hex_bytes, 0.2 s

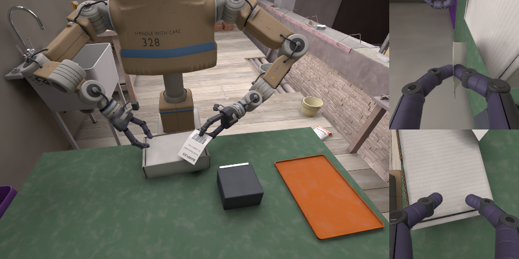R -193 489 507, 57 82 -6, -7 -3 -100, 30, tips 0 -24 146, 0 23 147. L 6 472 508, -80 17 -57, 12 99 13, 0, tips 0 5 145, 0 -6 146. Base. Camera 615, -3 66 75, 100 5 0

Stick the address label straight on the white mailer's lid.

8048057FD8157F57ECC398008008008008008008F48028D07DDB1D892FEC800800800800800800800800800
